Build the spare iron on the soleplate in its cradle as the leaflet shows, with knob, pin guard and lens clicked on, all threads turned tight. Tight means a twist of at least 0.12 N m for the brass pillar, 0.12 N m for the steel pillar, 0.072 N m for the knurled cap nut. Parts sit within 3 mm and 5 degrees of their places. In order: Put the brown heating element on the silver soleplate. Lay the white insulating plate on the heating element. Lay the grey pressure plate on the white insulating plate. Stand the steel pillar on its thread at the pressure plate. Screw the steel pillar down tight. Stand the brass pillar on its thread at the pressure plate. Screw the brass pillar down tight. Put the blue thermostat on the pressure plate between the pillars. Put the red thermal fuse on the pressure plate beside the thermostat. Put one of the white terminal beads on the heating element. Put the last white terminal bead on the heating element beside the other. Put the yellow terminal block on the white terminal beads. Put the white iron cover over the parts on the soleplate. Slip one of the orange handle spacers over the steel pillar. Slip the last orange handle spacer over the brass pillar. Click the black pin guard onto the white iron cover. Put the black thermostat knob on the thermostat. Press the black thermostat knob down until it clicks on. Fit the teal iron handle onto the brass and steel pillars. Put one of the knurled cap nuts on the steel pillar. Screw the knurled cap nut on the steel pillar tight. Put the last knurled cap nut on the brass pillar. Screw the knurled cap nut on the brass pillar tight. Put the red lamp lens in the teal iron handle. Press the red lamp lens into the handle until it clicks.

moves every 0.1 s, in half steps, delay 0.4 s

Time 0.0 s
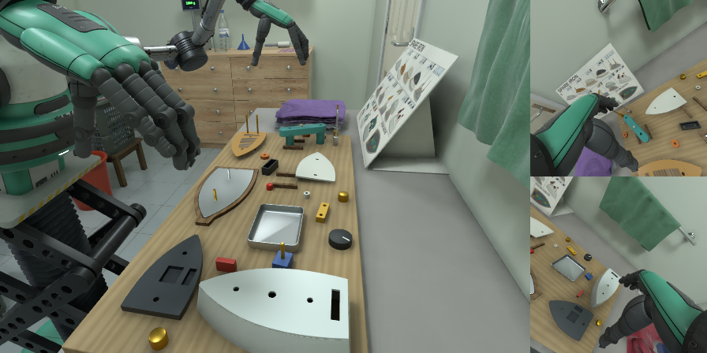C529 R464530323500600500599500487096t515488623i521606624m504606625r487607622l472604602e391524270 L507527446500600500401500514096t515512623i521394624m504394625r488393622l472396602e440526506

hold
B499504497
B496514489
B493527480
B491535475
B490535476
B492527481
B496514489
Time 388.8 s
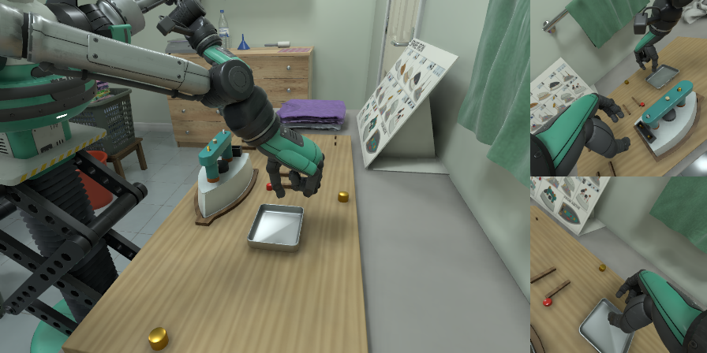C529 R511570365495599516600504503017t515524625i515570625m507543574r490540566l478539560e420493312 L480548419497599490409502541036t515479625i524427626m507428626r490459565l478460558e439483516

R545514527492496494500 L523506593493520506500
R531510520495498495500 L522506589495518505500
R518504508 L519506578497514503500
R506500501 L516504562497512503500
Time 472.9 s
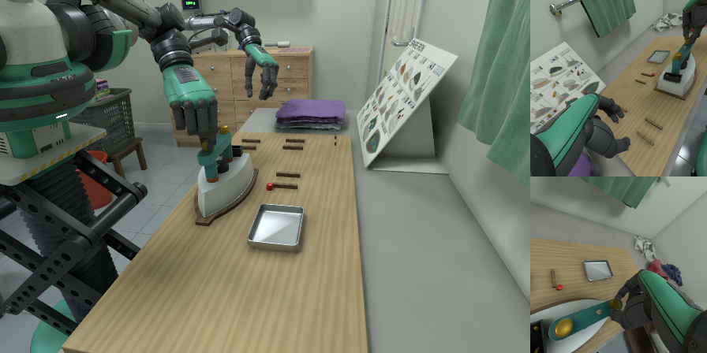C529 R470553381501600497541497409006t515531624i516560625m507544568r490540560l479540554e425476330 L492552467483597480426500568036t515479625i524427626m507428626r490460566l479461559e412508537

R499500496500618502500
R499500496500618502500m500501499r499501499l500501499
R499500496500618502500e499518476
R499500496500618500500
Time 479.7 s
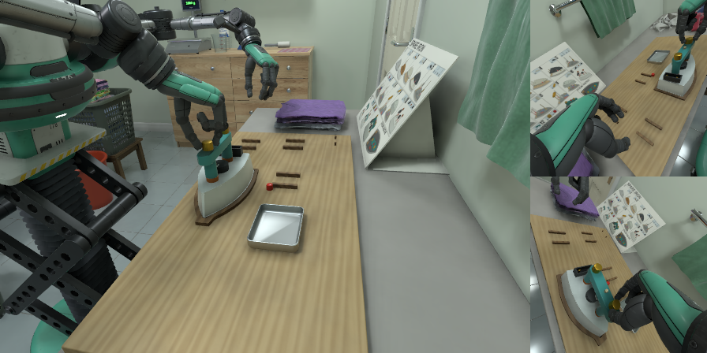C529 R470553382502600501592497540009t515529624i516562626m507543574r490540566l479539559e402481301 L492552467483597480426500568036t515479625i524427626m507428626r490460566l479461559e412508537

R498500500498610500500t502518494i503481493m500500497r500500497l501500498
R500500498500616500500m500500497r500500497l500500498e572476594
R500500498498618500500t501517495m500500497r500500497l500500498
R500500498498618500500i502482493m500500497r500500497l500500498
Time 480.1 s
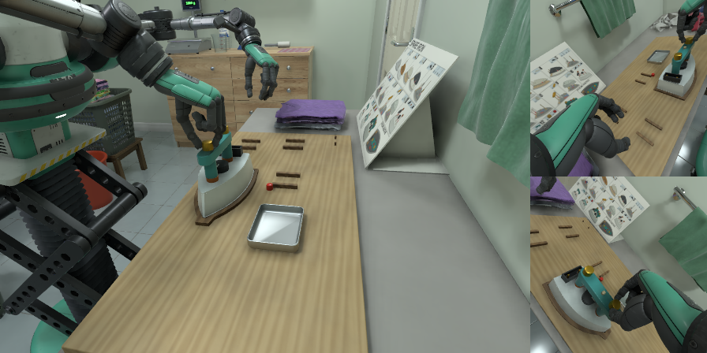C529 R470553382501600500600499506006t516531624i516561625m507543572r490540563l479540557e406479305 L492552467483597481426500568036t515479625i524427626m507428626r490460566l479461559e412508537

R500502498498618500500
R500502498498618502500t501518494m500500497r500501497l500501498
R498500498498616502500e534524562
R498502498498616502500e525516556
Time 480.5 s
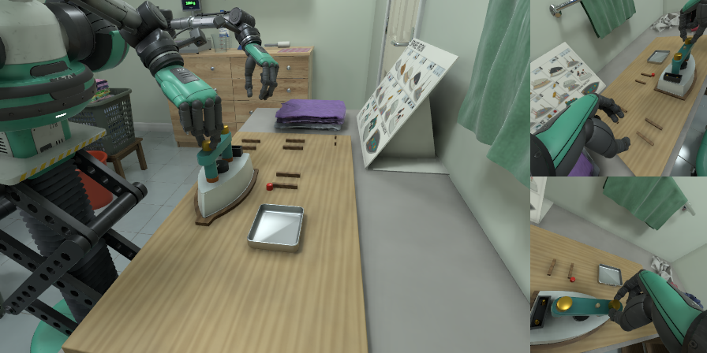C529 R470553381501600498570498428006t516530624i516560625m507543568r490540560l479540555e421474323 L492552467483597480426500568036t515479625i524427626m507428626r490460566l479461559e412507537

R500502498498616502500i503483494m500501498r499501499l500501498e518514543
R500500498498616500500
R500500498498616500500
R500502498500616500500r500502499
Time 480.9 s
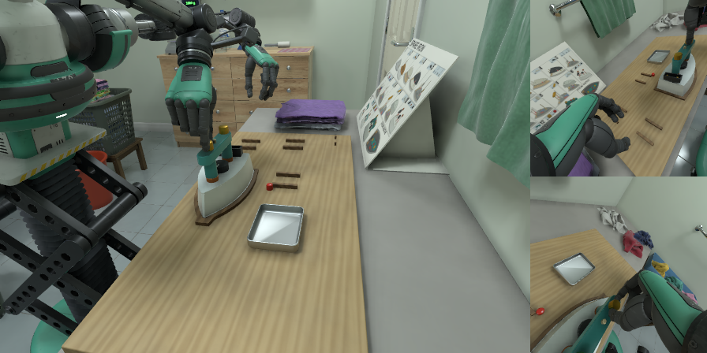C529 R470553381499600497490497401007t516530624i516560625m507544565r490541557l479541552e430479339 L492552467483597481426500568036t515479625i524427626m507428626r490460566l479461559e412508537

R500502498500616500500
R499500496500616500500
R499500496500616500500
R500500498500618500500
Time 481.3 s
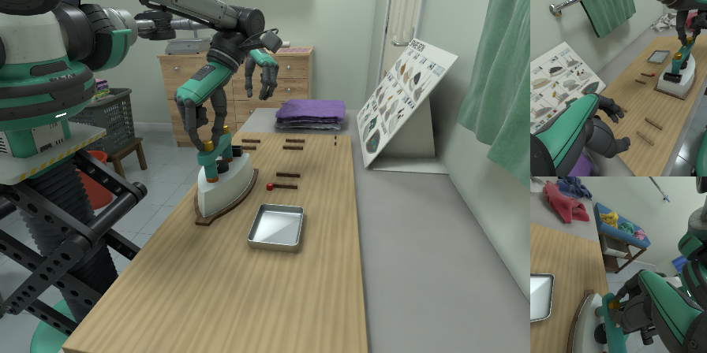C529 R470553381496600497418495443007t515530624i516560625m507545563r490541556l478541551e434484344 L492552467483597480426500568036t515479625i524427626m507428626r490460566l479461559e412507537

R500500498500618500500e456488414
R500500498500618500500
R500500498500618498500t504518494
R498498498502616498500e420466419
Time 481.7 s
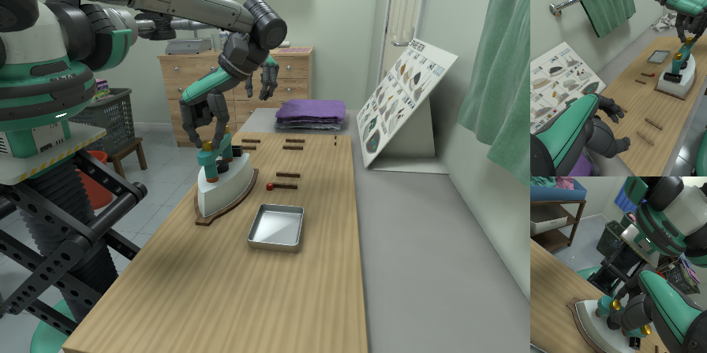C529 R470553381495600500401495515007t514531624i516560625m507545563r490543556l478541551e432488335 L492552467483597480426500568036t515479625i524427626m507428626r490460566l479461559e412507537

R498498498502616498500
R498500498500618498500
R498500500500604498500
R498496500501574496500
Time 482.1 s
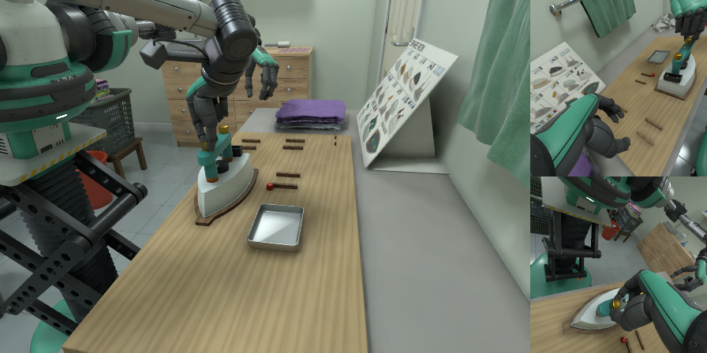C529 R470553382496600501458497591007t515531624i516561626m507545563r490543556l478541551e421484317 L492552467483597480426501568036t515479625i524427626m507428626r490460566l479461559e412508537

R498496502501552496500
R498496502500544498500
R498494502500542498500e483450533
R498494502500538498500e486470520
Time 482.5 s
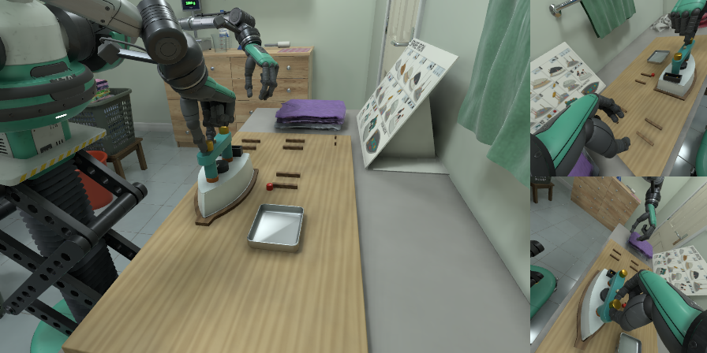C529 R470553381498600503535498594006t516531624i516561626m507545563r490543556l478541551e406473309 L492552467483597480426500568036t515479625i524427626m507428626r490460566l479461559e412508537

R498494502500524498500e492486508
hold
hold
hold
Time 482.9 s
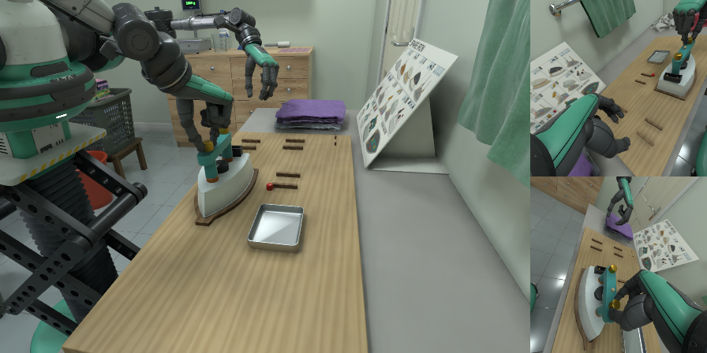C529 R470553381500600502564498577007t516531624i516561626m507545563r490543556l478541551e401461314 L492552467483597480426500568036t515479625i524427626m507428626r490460566l479461559e412508537

R500494502t501513496i502486495
R498494502500496500500t500505499i500495499
R498498502500474500500t500499500i500501500
R496504499500448500500i500502500
R497504495500422500500t501500499i500503500
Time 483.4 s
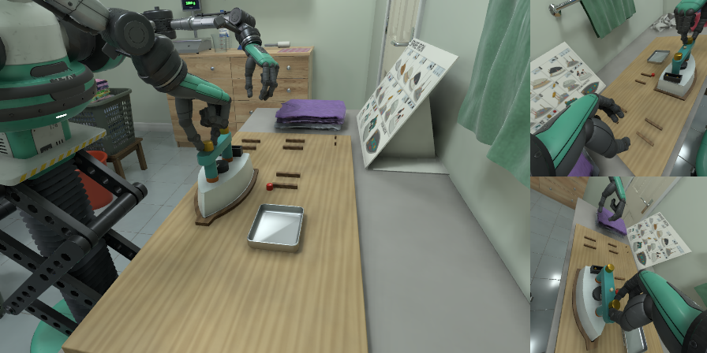C529 R470553381501600502569498573007t516531624i516561626m507545563r490543556l478541551e400459315 L492552467483597481426500568036t515479625i524427626m507428626r490460566l479461559e412508537

R501502496500404500500t500499500i500503500
R502500498502392502500t500495500i500507500m500500502r500499501l500499501
R498500502502386502500t499496500i500506499m500499505r500499502
R498500502502382500500t499498500m500500506r500498506l500499504
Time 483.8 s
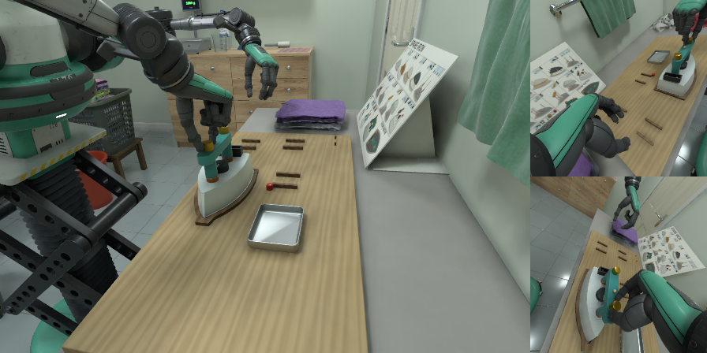C529 R469553382500600502547498588010t516529624i515562626m507545563r490543556l478541551e402470307 L492552467483597480426500568036t515479625i524427626m507428626r490460566l479461559e412508537

R498500502502382500500i500501500m499500506r500499504l501499504e580522581
R498502502500382500500m499500506r500497505l501499506
R498502500498382500500m500500502r500498504
R498500500498382498500m500500502l500499504
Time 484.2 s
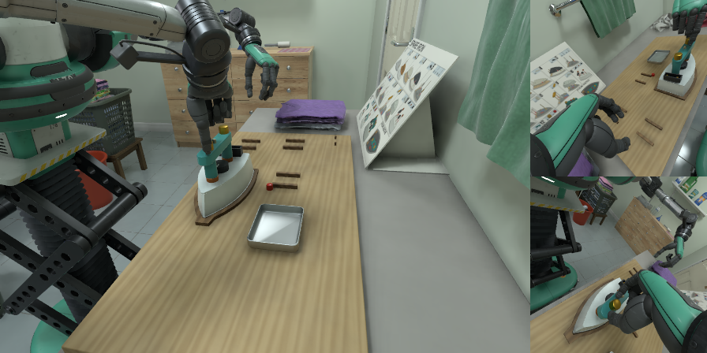C529 R469553382498600503469497595017t516525624i515569625m507544566r490542557l478541552e414488307 L492552467483597481426500568036t515479625i524427626m507428626r490460566l479461559e412508537

R498500500498382498500m500500502r500500502l500500502
R498500500498382498500r500501501e524486572
R498500500498382498500r500501501e512464563
R500498500497382497500r500501501e499444549
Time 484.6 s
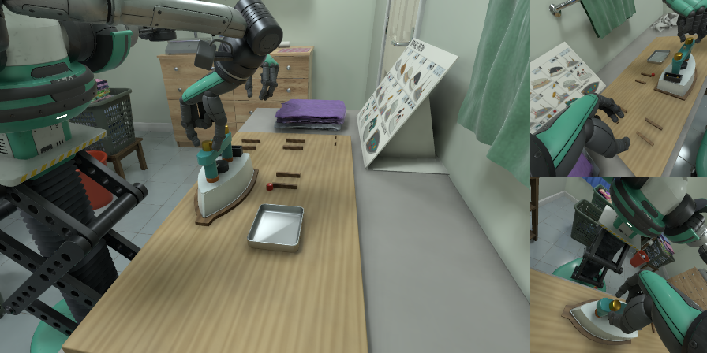C529 R469553381496600502407495537017t515525624i515570626m506544572r490539563l479539558e429493325 L492552467483597481426500568036t515479625i524427626m507428626r490460566l479461559e412508537

R500498500497382497500e491442535
R500498498500384498500
R500500498500384498500e481458490
R502498498500384498500
